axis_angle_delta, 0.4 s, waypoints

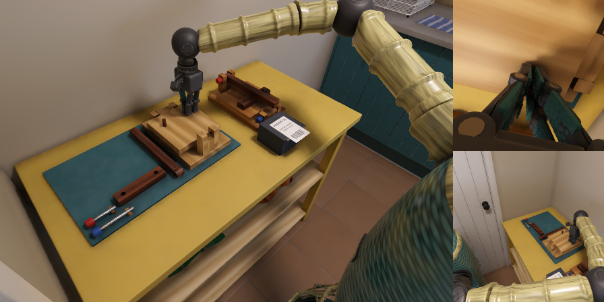R 833 -199 83, -1 1 -100, 99 -14 -1, 6. Base. Camera 278 367 670, 40 -58 -71, -80 -60 4

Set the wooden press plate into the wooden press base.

position: -0.1 0.0 -0.4; rotation: 0.94 0.28 0.18 0.6; gripper: 0.0
base: 0.0 0.0 0.0
